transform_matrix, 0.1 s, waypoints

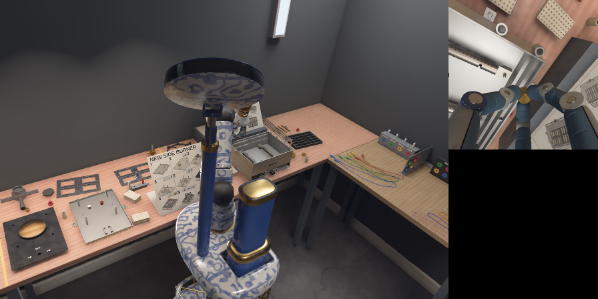R 471 -379 167, 11 2 -99, 99 2 11, 10, tips 0 -12 146, 11 7 146, -12 7 146. Base. Camera -833 650 1202, 67 -48 -57, -54 -84 8
matrix: -0.021 0.994 0.106 0.471 1.000 0.020 0.016 -0.379 0.013 0.107 -0.994 0.167; gripper: 0.010; thumb: 0.000 -0.012 0.146; index: 0.011 0.007 0.146; middle: -0.012 0.007 0.146
base: 0.000 0.000 0.000

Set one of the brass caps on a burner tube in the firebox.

matrix: -0.016 0.993 0.115 0.466 1.000 0.015 0.007 -0.403 0.005 0.115 -0.993 0.163; gripper: 0.000; thumb: 0.000 -0.001 0.141; index: -0.004 0.000 0.137; middle: 0.004 0.000 0.137
